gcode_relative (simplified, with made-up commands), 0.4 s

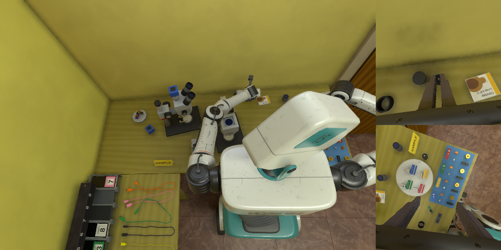R 339 -280 258, -1 0 -100, -98 -18 1, 95. L 673 -7 36, 51 1 -86, 1 -100 0, 11. Base. Camera -135 156 1240, 45 15 -88, 2 -99 -16

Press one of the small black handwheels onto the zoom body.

T2 G91 G1 X0.2 Y0.1 Z3.4 A0.0 B0.0 C0.0 S0.0
